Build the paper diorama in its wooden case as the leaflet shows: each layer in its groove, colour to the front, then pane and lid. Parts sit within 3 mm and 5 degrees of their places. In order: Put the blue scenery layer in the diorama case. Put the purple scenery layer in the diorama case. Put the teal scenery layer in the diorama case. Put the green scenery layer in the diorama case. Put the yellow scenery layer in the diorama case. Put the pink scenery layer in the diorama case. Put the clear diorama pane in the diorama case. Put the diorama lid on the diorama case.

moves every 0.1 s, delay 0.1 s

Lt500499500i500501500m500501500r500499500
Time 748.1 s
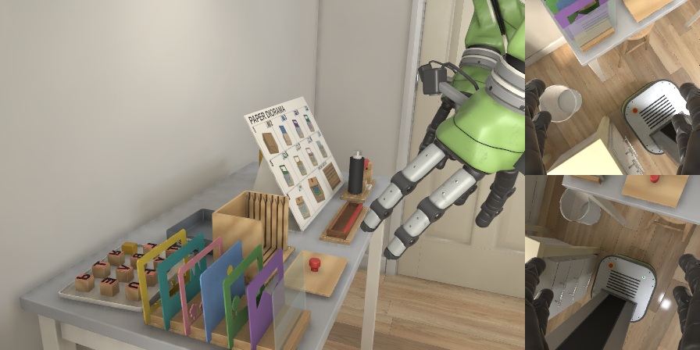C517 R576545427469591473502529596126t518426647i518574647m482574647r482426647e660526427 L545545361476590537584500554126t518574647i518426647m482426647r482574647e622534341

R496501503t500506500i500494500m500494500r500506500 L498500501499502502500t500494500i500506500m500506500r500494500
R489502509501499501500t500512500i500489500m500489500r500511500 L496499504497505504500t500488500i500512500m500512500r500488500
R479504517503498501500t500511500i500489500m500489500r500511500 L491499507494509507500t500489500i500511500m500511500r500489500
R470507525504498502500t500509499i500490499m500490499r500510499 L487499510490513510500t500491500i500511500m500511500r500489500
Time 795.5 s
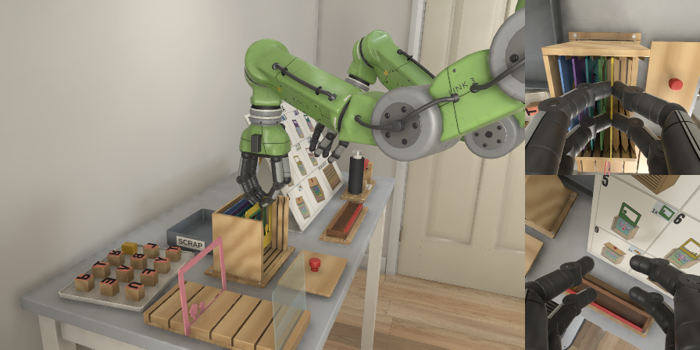C517 R535562503458591495489500599034t518475647i518525647m482525647r482475647e613541462 L500574454499600501592501460000t519504646i518494646m482494645r482505645e552525397

hold
Lt500482490i500527483m500525485r500475485
Lt499500500i500501500m500501500r500499500
Lt500501500i500499500m500499500r500501500
Lt500501500i500499500m500499500r500501500
Lt500501499i500499499m500499499r500501499
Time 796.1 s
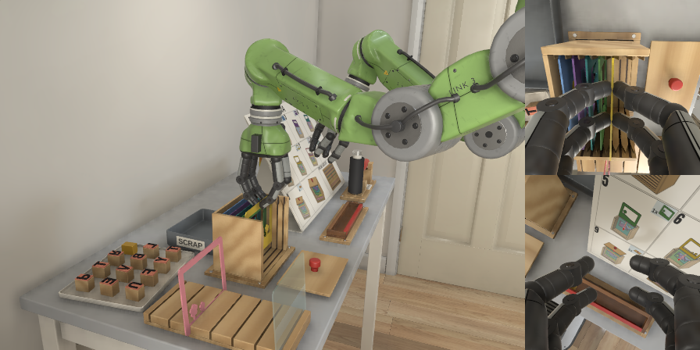C517 R535562503458591495489500599034t518475647i518525647m482525647r482475647e613541462 L500574454499600501592501460000t518507646i518491647m482492646r482507646e552525397

Lt500502499i500499499m500499499r500502499
Lt500506500i500495500m500495500r500506500
Lm500494500
Lt500504501m500496501
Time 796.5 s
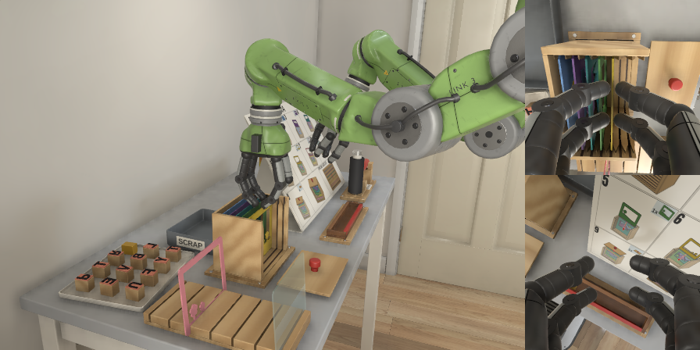C517 R535562503458591495489500599034t518475647i518525647m482525647r482475647e613541462 L500574454499600501592501460009t518512646i518488646m482487646r482512646e552525397

hold
hold
Lr500501500
L500496499501500501500
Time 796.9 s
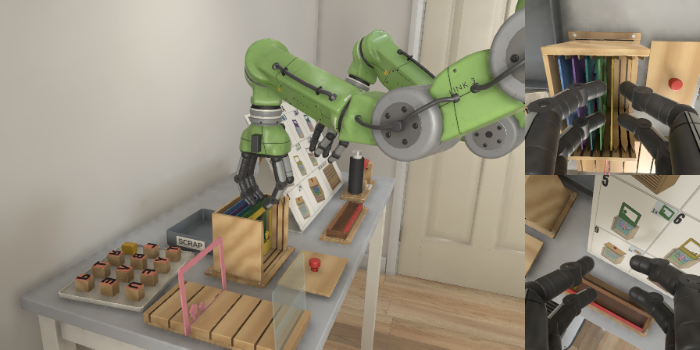C517 R535562503458591495489500599034t518475647i518525647m482525647r482475647e613541462 L500574454499600501592501460011t518514647i518486647m482486647r482514646e552525397

L501491499502500504500
L500484496503499508500
L497478491505499512500
L492479480506499515500
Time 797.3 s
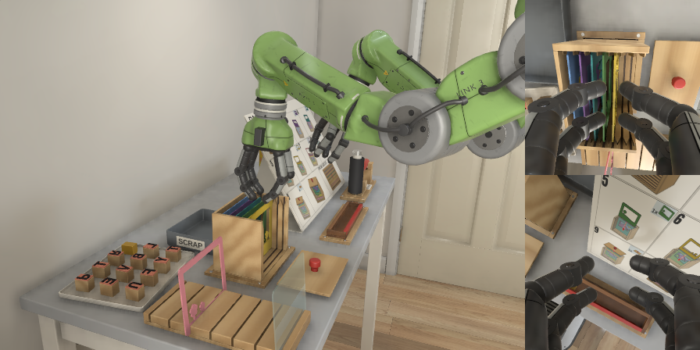C517 R535562503458591495489500599034t518475647i518525647m482525647r482475647e613541462 L499568452488599505591513461011t518514647i518486647m482486647r482514646e556527393

L486486466506500516500
L481493456506500514500
L478497452504500511500
L476499451501500503500
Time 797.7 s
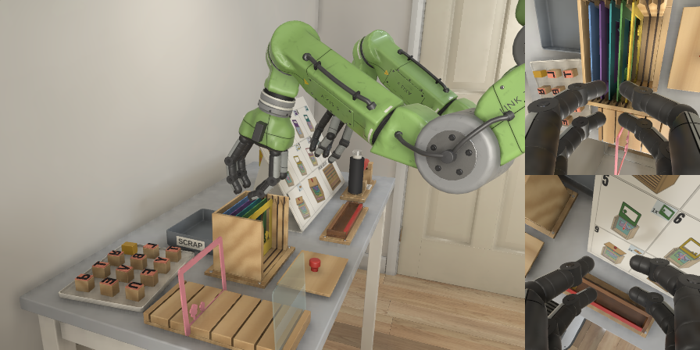C517 R535562503458591495489500599034t518475647i518525647m482525647r482475647e613541462 L491564437469594514587534463011t518514647i518486647m482486647r482514646e564533380

L475501452496500493500
L474502453493499486500
L475502455492499483500
L479506462492500483500
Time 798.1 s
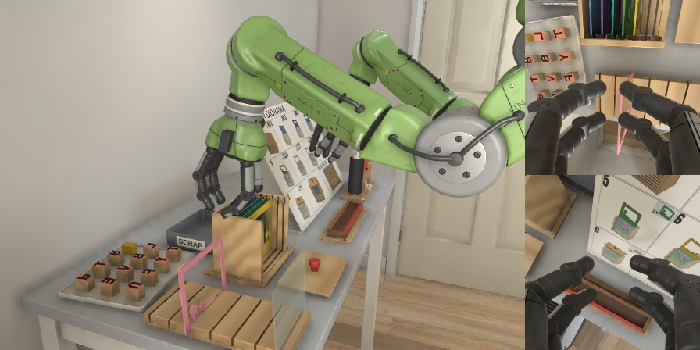C517 R535562503458591495489500599034t518475647i518525647m482525647r482475647e613541462 L481565417484599507591517462012t518514647i518486647m482486647r482514646e555529379

L486513473493500484500
L494519484494500486500
L499521493495500490500
L501520498496500494500
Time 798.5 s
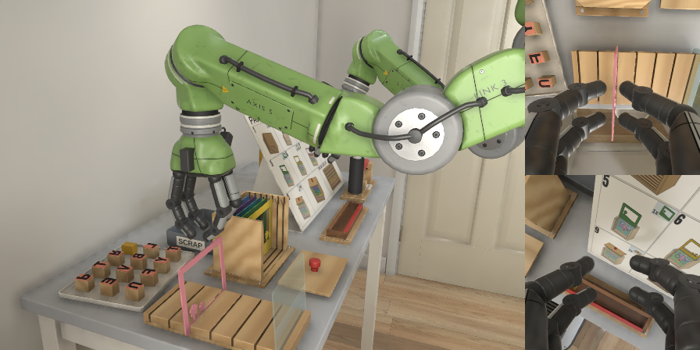C517 R535562503458591495489500599034t518475647i518525647m482525647r482475647e613541462 L477572409505600499592495461012t518514647i518486647m482486647r482514646e545524381

L502518500
L502513500
hold
hold
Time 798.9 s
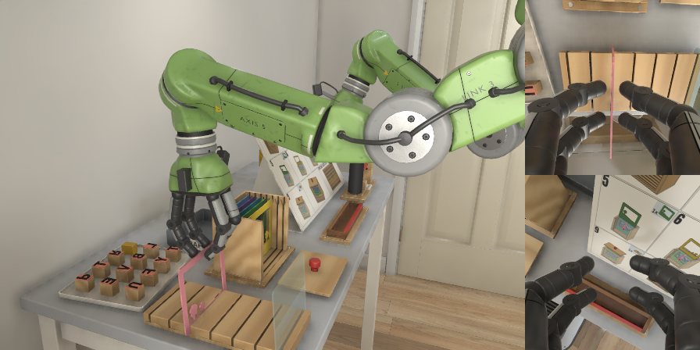C517 R535562503458591495489500599034t518475647i518525647m482525647r482475647e613541462 L478578409507600497592492461012t518514647i518486647m482486647r482514646e544526382

hold
L501500499
Lt500497500i500503500m500503500r500498500
Lt500495500i500505500m500505500r500496500
Lt500495500i500505500m500505500
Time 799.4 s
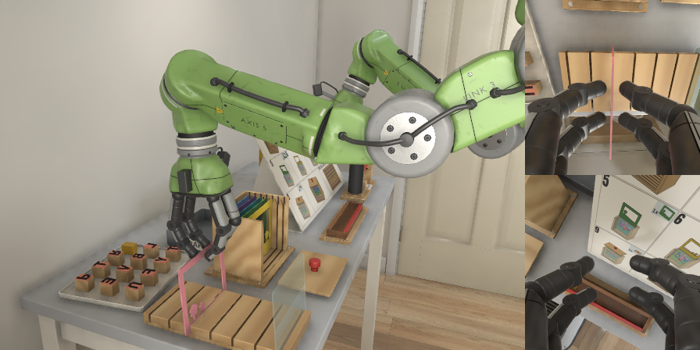C517 R535562503458591495489500599034t518475647i518525647m482525647r482475647e613541462 L478578409507600497592493461010t518513647i518486647m482486647r482514646e544526382

Lt500495500i500505500m500505500r500496500
Lt500495500i500505500m500505500r500496500
Li500505500m500505500r500496500
Lt500500499i500500499m500501499r500496500
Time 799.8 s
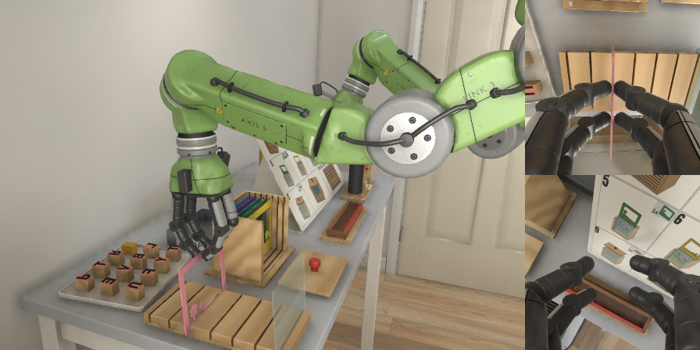C517 R535562503458591495489500599034t518475647i518525647m482525647r482475647e613541462 L478578409507600497592493461000t518507647i518492647m482492647r482509646e544526382

Lt500492496i500510495m500510495r500492496
Lt500478488i500529483m500529483r500473484
Lt500468479i500543467m500543467r500460469
L501497500t500465474i500546460m500546460r500457463
L500490500i500545461m500545461
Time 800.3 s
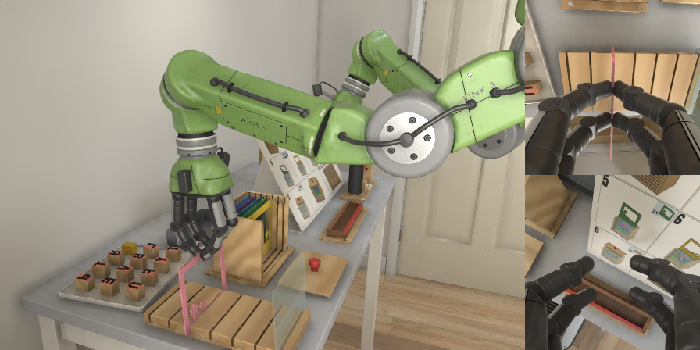C517 R535562503458591495489500599034t518475647i518525647m482525647r482475647e613541462 L478577409507600497592493461000t518505646i518494646m482495646r482506645e544526382

L501481499
L504474499502500503500t500466475r500458465
L509469499503500507500
L515463498505500512500
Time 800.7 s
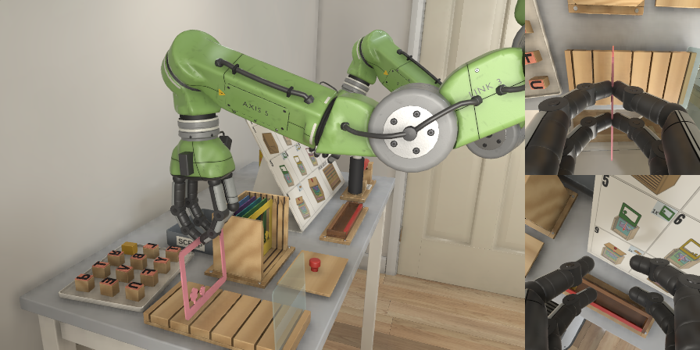C517 R535562503458591495489500599034t518475647i518525647m482525647r482475647e613541462 L479568409502600499592498461000t518505646i518494646m482495646r482506645e547524380

L521459498506500515500
L523457498507500517500
L523458500507500517500
L525465508506500514500
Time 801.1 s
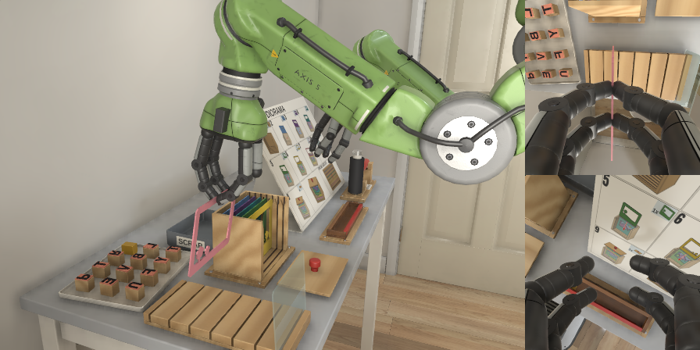C517 R535562503458591495489500599034t518475647i518525647m482525647r482475647e613541462 L487550409478597509589524462000t518505646i518494646m482495646r482506645e562527375

L526475519505500512500e527503493
L527488533504500509500
L526496542503500505500
L521499545500500497500
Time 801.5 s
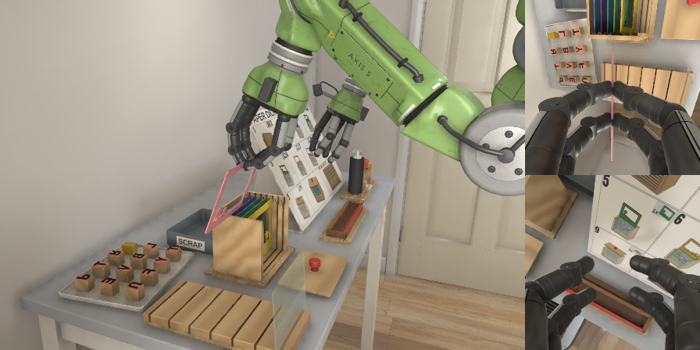C517 R535562503458591495489500599034t518475647i518525647m482525647r482475647e613541462 L496544418465593514585538464000t518505646i518494646m482495646r482506645e570528373

L514498544498500489500
L508496545498501484500
Re500501500 L504495545498501482500e470464533
Re500502500 L503495541497501482500e473459530
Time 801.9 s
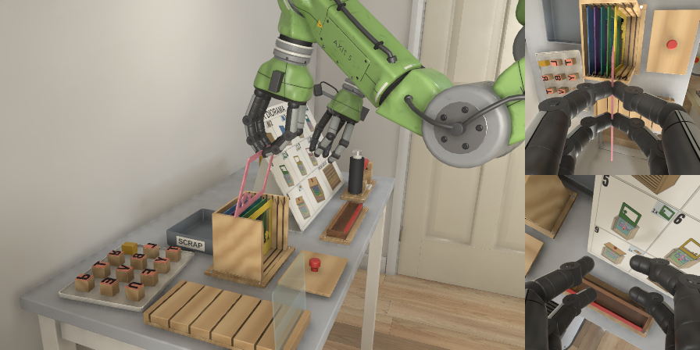C517 R535562503458591495489500599034t518475647i518525647m482525647r482475647e613541462 L502543440483598511591519463000t518505646i518494646m482495646r482506645e560519386

Re500502500 L503496533497501484500e476463526
Re500502500 L501501522499501488500e482478518
L498505512501500492500e487491510
L498504504
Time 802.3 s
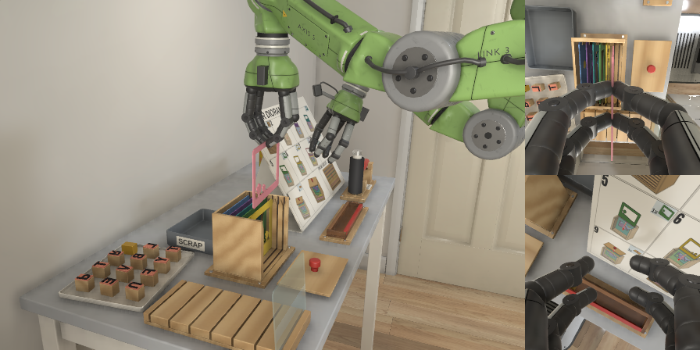C517 R535562504458591495489500599034t518475647i518525647m482525647r482475647e613541462 L503543450502600507592501462000t518505646i518494646m482495646r482506645e552508394

hold
hold
hold
L501505499501502501500
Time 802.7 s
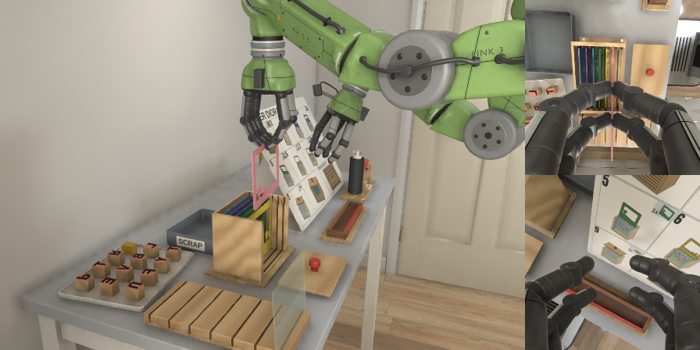C517 R535562503458591495489500599034t518475647i518525647m482525647r482475647e613541462 L502544451503600508592501462000t518505646i518494646m482495646r482506645e552508394

L501510498
L501512496500502501500
L500510496
L500509497
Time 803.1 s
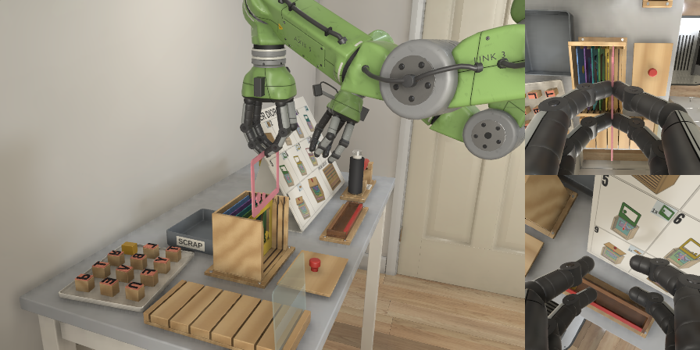C517 R535562503458591495489500599034t518475647i518525647m482525647r482475647e613541462 L502548450502600508591502459000t518505646i518494646m482495646r482506645e553512393

L501510500498500501500
L502516503496500502500
L503525506494500502500
L503536505495500502500
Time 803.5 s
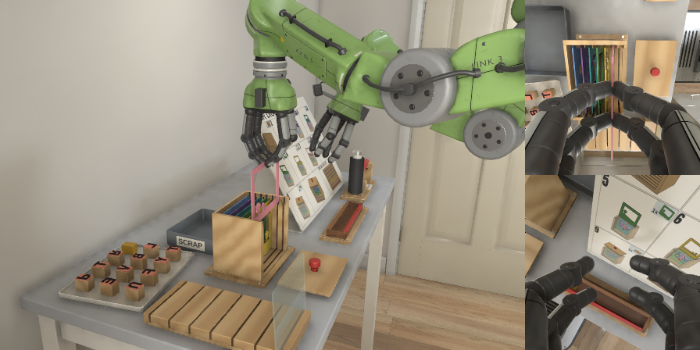C517 R535562503458591495489500599034t518475647i518525647m482525647r482475647e613541462 L503555451500600503591501459000t518505646i518494646m482495646r482506645e553515395

L502542503497500502500
L502541500
L501534499
L501520499
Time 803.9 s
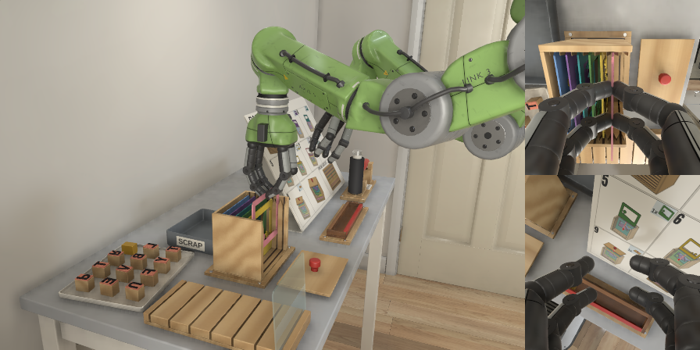C517 R535562503458591495489500599034t518475647i518525647m482525647r482475647e613541462 L503572452499600500591501459000t518505646i518494646m482495646r482506645e554522395

hold
hold
hold
Lt500481489i500527484m500526484r500475485
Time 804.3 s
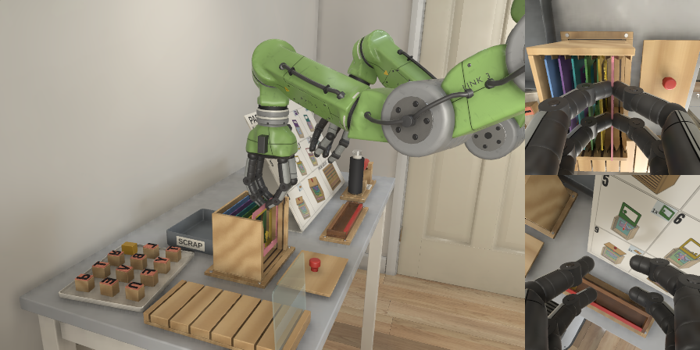C517 R535562503458591495489500599034t518475647i518525647m482525647r482475647e613541462 L503574452498600501591502459000t518505646i518494646m482495646r482506645e554523395

Lt500501500i500501500m500501500r500499500
Li500499500m500499500r500501500
Lt500501500i500499500m500499500r500501500
Lt500501499i500499499m500499499r500501499
Lt500502499i500498499m500499499r500501499
Lt500506500i500494500m500494500r500506500
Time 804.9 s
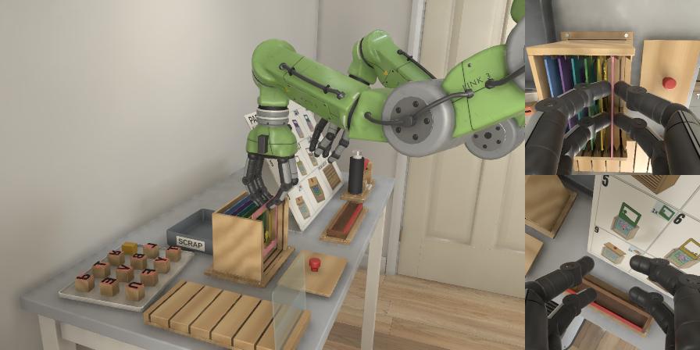C517 R535562503458591495489500599034t518475647i518525647m482525647r482475647e613541462 L503574452498600501591502459001t518509646i518491646m482492646r482509645e554523395

Lr500507501
Lr500504501
hold
hold
hold
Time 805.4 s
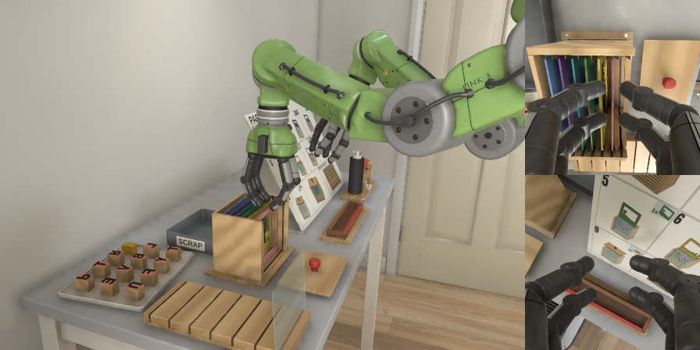C517 R535562503458591495489500599034t518475647i518525647m482525647r482475647e613541462 L503574452498600501591502459012t518514646i518486647m482486646r482514646e554523395

L501496499501500501500
L501491499502499504500
L502485496503499507500
L503479490505498511500
L505479479506498513500
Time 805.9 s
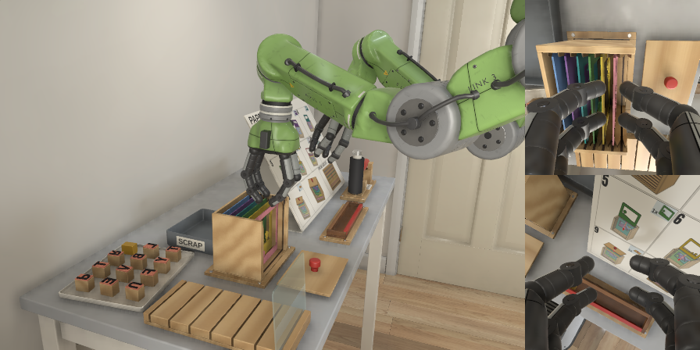C517 R535562503458591495489500599034t518475647i518525647m482525647r482475647e613541462 L503569451491600504591509460012t518514646i518485647m482486646r482514646e559525390

L507485465506499514500e532511461
L508492454505500514500e538511454
L508497449505500513500e541510451
L507499447
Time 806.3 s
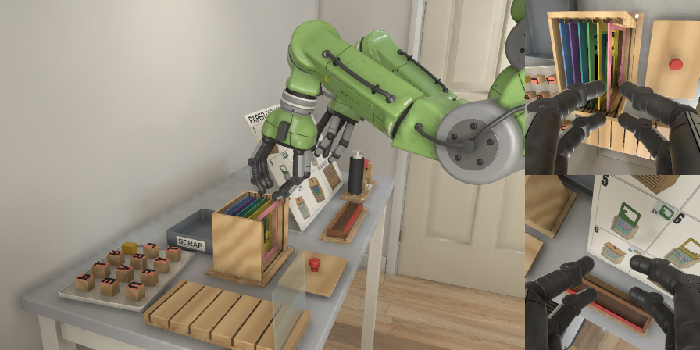C517 R535562503458591495489500599034t518475647i518525647m482525647r482475647e613541462 L505564437472595512588531463012t518514646i518485647m482486646r482514646e574529372

L506500447499500499500
L506501448496500492500
L506502449494500488500
L505503450493500486500
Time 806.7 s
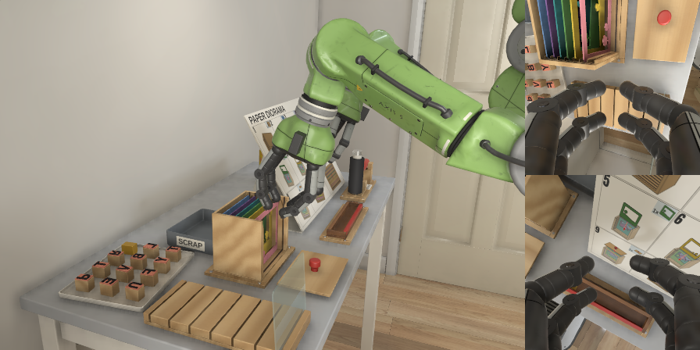C517 R535562503458591495489500599034t518475647i518525647m482525647r482475647e612541462 L507563418472595513588530463012t518514646i518485647m482486646r482514646e582529365

L505504452492500485500
L505509460492499484500
L504516474493499485500
L502521486494500487500
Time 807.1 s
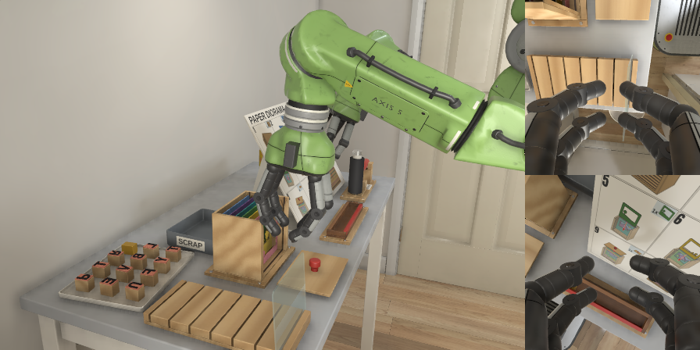C517 R535562503458591495489500599034t518475647i518525647m482525647r482475647e612541462 L510566398495600503592505462012t518514646i518485647m482486646r482514646e580524366

L501522494496500491500
L502520498497500494500
L502517499
L502512499
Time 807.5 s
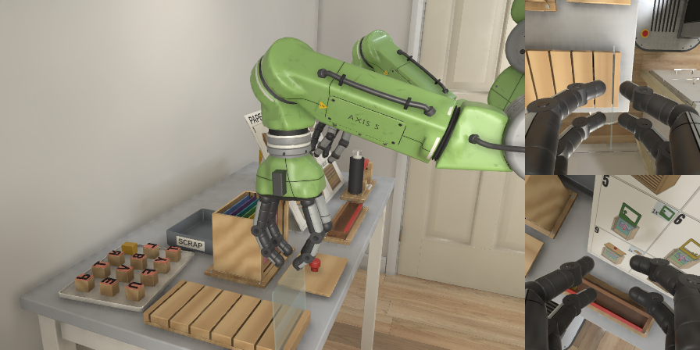C517 R535562503458591495489500599034t518475647i518525647m482525647r482475647e612541462 L511575395508600497592492461012t518514646i518485647m482486646r482514646e577525368

hold
hold
hold
hold
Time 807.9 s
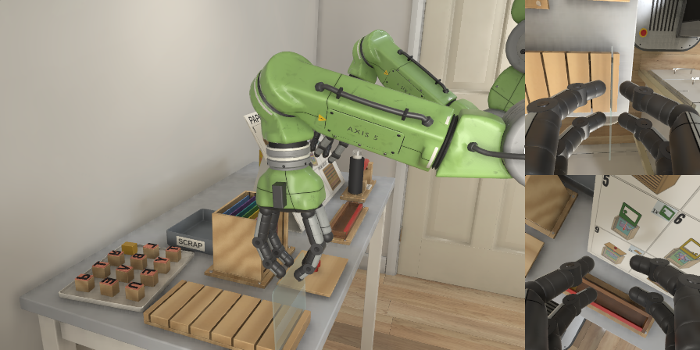C517 R535562503458591495489500599034t518475647i518525647m482525647r482475647e613541462 L511578395507600497592492461012t518514646i518485647m482486646r482514646e577526368

hold
hold
L501500500
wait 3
Lt500496500i500505500m500505500r500496500
hold
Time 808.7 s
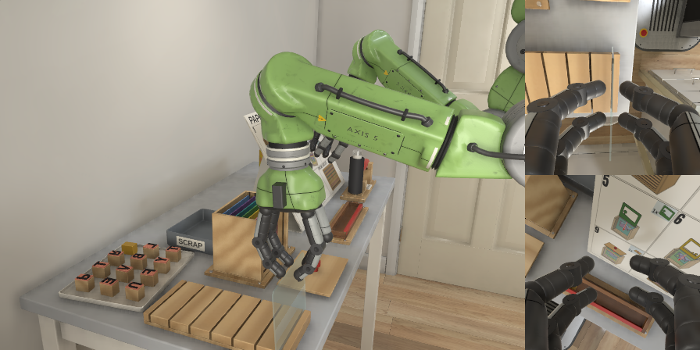C517 R535562503458591495489500599034t518475647i518525647m482525647r482475647e612541462 L511578395507600497592492461011t518513646i518486647m482487646r482513646e577526368

Lt500496500i500505500m500505500r500496500
Lt500496500i500505500m500505500r500496500
Lt500496500i500505500m500505500r500496500
Lt500496500i500505500r500496500
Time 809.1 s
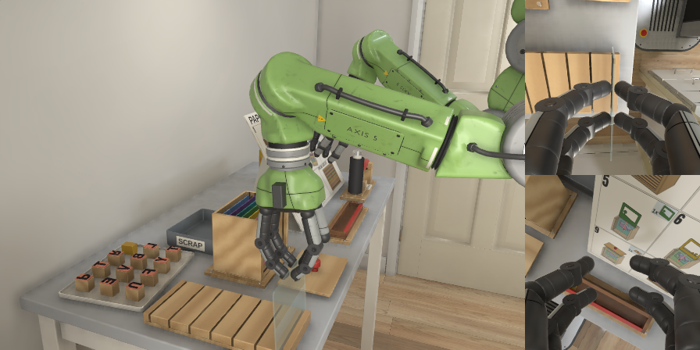C517 R535562503458591495489500599034t518475647i518525647m482525647r482475647e612541462 L511578395507600497592492461000t518508647i518492647m482492647r482509646e577526368

L501494500t500499500i500501500m500501500
Re499500500 L501486500t500487493i500520489m500520489r500481490e499490500
L500478500501500502500t500474483i500537473m500537473r500464475
L500472501502500505500t500466475i500546459m500546459r500456461
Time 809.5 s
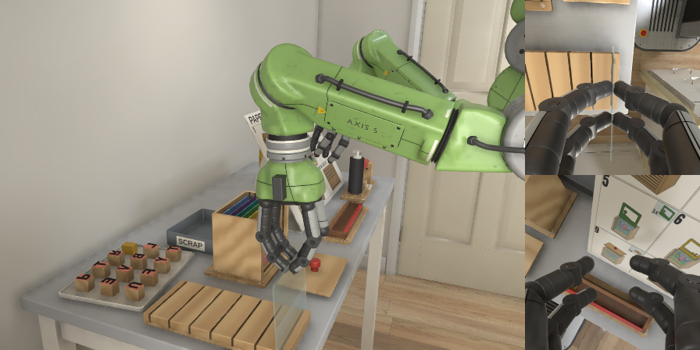C517 R535562503458591495489500599034t518475647i518525647m482525647r482475647e612542462 L511574395507600497592492461000t518506646i518494646m482494646r482507646e577524368

L501466504504500510500i500545461m500545461r500457463
L501461506506500514500t500468477
L501458507507500516500t500469477
L502457507507500517500
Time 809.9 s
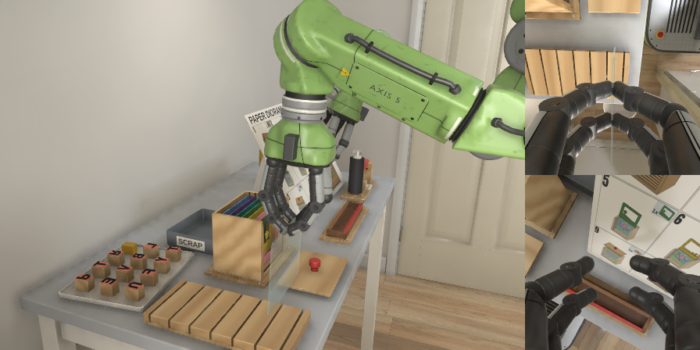C517 R535562503458591495489500599034t518475647i518525647m482525647r482475647e612542462 L510557398488599506591513462000t518505645i518494646m482495646r482506645e584522365

L502462513507500516500
L504470522506500514500
L506481535505500511500e499504493
L507492546503500508500
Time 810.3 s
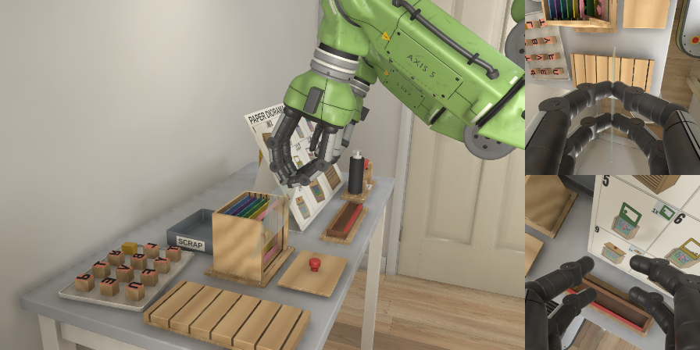C517 R535562503458591495489500599034t518475647i518525647m482525647r482475647e612542462 L511544407468594514586535464000t518505645i518494646m482495646r482506645e587523361

L504498551502500502500
L499499551500501493500
L493498551498501486500
L488496553497501483500
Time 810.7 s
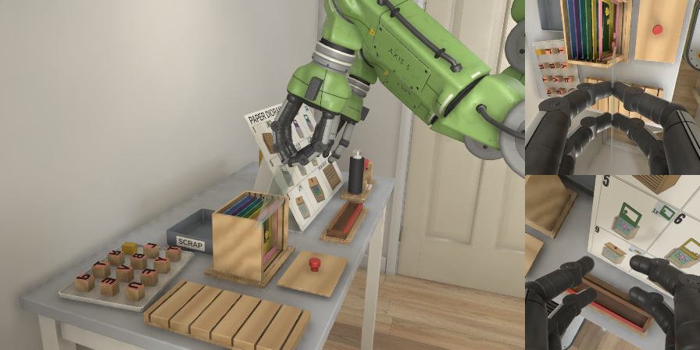C517 R535562503458591495489500599034t518475647i518525647m482525647r482475647e612542462 L511544428474596513588529463000t518505645i518494646m482495646r482506645e574521372

L487495551497501482500
L488495545497501482500
Re500501500 L491497533499501485500e468472532
L492502519500500490500e479483518
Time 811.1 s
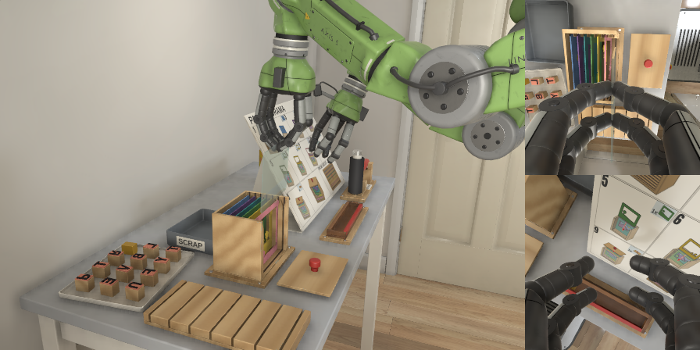C517 R535562504458591495489500599034t518475647i518525647m482525647r482475647e613542462 L507543448498600508592505461000t518505645i518494646m482495646r482506645e557510390

L494504507501500495500e488494508
hold
hold
L501500499501500500500
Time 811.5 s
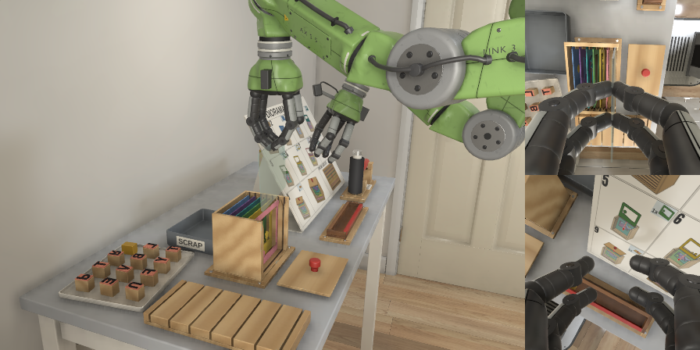C517 R535562503458591495489500599034t518475647i518525647m482525647r482475647e613542462 L505544450502600508592501461000t518505645i518494646m482495646r482506645e554508392

hold
hold
L501505499
L501510499500501500500
